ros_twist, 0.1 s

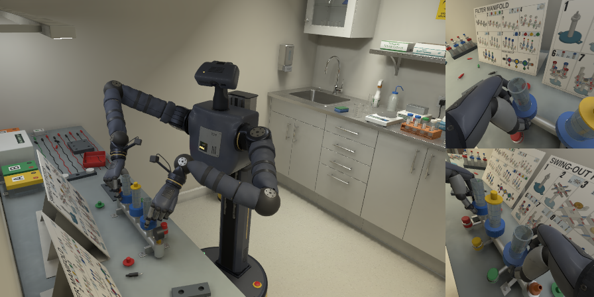R 508 -91 106, -12 39 -92, 95 30 0, 35, tips 15 14 124, 15 82 125, 6 45 63, -10 43 56, -22 41 51. L 559 115 106, 21 -35 -91, -86 -51 0, 35, tips 14 -12 124, 15 -80 125, 7 -45 62, -10 -43 56, -22 -41 51. Base. Camera 1217 929 793, -73 -57 -38, -63 78 4

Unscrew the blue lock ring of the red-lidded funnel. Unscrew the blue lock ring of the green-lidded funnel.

right_twist: {linear: {x: -0.008, y: 0.000, z: -0.005}, angular: {x: -0.02, y: -0.02, z: -1.05}}
right_gripper: {position: 0.038}
right_thumb: {thumb_x: 0.001, thumb_y: -0.020, thumb_z: 0.000}
right_index: {index_x: -0.001, index_y: 0.017, index_z: 0.000}
right_middle: {middle_x: 0.000, middle_y: 0.000, middle_z: 0.000}
right_ring: {ring_x: 0.000, ring_y: 0.000, ring_z: 0.000}
right_little: {little_x: 0.000, little_y: 0.000, little_z: 0.000}
left_twist: {linear: {x: 0.007, y: 0.000, z: 0.001}, angular: {x: -0.01, y: -0.02, z: -1.03}}
left_gripper: {position: 0.038}
left_thumb: {thumb_x: -0.001, thumb_y: 0.017, thumb_z: 0.000}
left_index: {index_x: 0.000, index_y: -0.019, index_z: 0.000}
left_middle: {middle_x: 0.000, middle_y: 0.000, middle_z: 0.000}
left_ring: {ring_x: 0.000, ring_y: 0.000, ring_z: 0.000}
left_little: {little_x: 0.000, little_y: 0.000, little_z: 0.000}
cmd_vel: {linear: {x: 0.000, y: 0.000}, angular: {z: 0.00}}
